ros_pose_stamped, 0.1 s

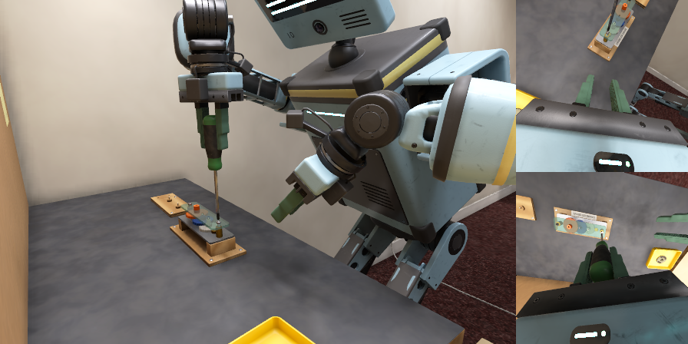R 485 77 229, -2 -1 -100, -55 84 0, 29. L 409 209 126, 32 -58 -75, -87 -49 1, 30. Base. Camera 658 642 322, -41 -88 -25, -91 42 -2
right_pose: {position: {x: 0.4854, y: 0.0771, z: 0.2286}, orientation: {x: 0.284, y: -0.959, z: 0.000, w: 0.008}}
right_gripper: {position: 0.0288}
left_pose: {position: {x: 0.4089, y: 0.2093, z: 0.1260}, orientation: {x: 0.807, y: -0.472, z: 0.305, w: 0.182}}
left_gripper: {position: 0.0298}
base: {forward: 0.0000, left: 0.0000, turn_left: 0.000}

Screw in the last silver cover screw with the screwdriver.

right_pose: {position: {x: 0.4854, y: 0.0771, z: 0.2206}, orientation: {x: 0.268, y: -0.964, z: 0.000, w: 0.008}}
right_gripper: {position: 0.0006}
left_pose: {position: {x: 0.4090, y: 0.2096, z: 0.1259}, orientation: {x: 0.807, y: -0.472, z: 0.305, w: 0.182}}
base: {forward: -0.0001, left: -0.0001, turn_left: 0.000}
